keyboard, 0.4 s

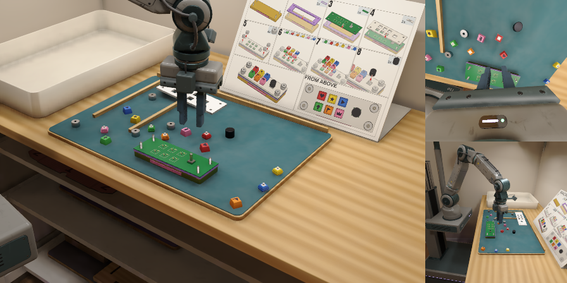R -44 559 1017, -2 100 1, 96 2 -28, 24. Camera 1428, 0 52 86, 100 0 0

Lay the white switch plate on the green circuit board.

> a2 w101 i2 q31 j1
